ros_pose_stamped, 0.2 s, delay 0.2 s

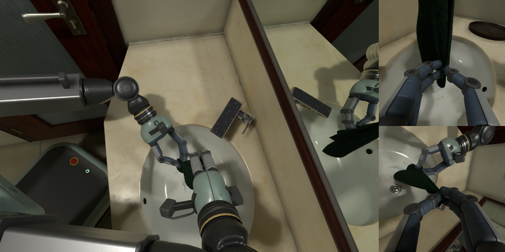R 437 -552 1019, 51 43 -74, 49 56 66, 0, tips 0 -6 146, 12 4 147, -12 4 147. L 442 -500 864, -25 -86 -44, -96 27 1, 0, tips 0 9 147, 12 -7 148, -12 -6 148. Camera 346 -554 1451, 32 14 -94, 54 -84 6
right_pose: {position: {x: 0.4374, y: -0.5520, z: 1.0189}, orientation: {x: 0.345, y: 0.868, z: 0.314, w: 0.170}}
right_gripper: {position: 0.0000}
right_thumb: {thumb_x: 0.0000, thumb_y: -0.0056, thumb_z: 0.1457}
right_index: {index_x: 0.0115, index_y: 0.0039, index_z: 0.1472}
right_middle: {middle_x: -0.0115, middle_y: 0.0041, middle_z: 0.1472}
left_pose: {position: {x: 0.4417, y: -0.5003, z: 0.8640}, orientation: {x: 0.512, y: -0.676, z: 0.317, w: 0.424}}
left_gripper: {position: 0.0000}
left_thumb: {thumb_x: 0.0000, thumb_y: 0.0088, thumb_z: 0.1472}
left_index: {index_x: 0.0115, index_y: -0.0075, index_z: 0.1482}
left_middle: {middle_x: -0.0115, middle_y: -0.0059, middle_z: 0.1477}

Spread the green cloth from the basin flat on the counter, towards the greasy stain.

right_pose: {position: {x: 0.4372, y: -0.5519, z: 1.0193}, orientation: {x: 0.345, y: 0.868, z: 0.314, w: 0.170}}
right_thumb: {thumb_x: 0.0000, thumb_y: 0.0220, thumb_z: 0.1283}
right_index: {index_x: 0.0115, index_y: -0.0187, index_z: 0.1346}
right_middle: {middle_x: -0.0115, middle_y: -0.0185, middle_z: 0.1346}
left_thumb: {thumb_x: 0.0000, thumb_y: -0.0232, thumb_z: 0.1273}
left_index: {index_x: 0.0115, index_y: 0.0175, index_z: 0.1342}
left_middle: {middle_x: -0.0115, middle_y: 0.0181, middle_z: 0.1347}
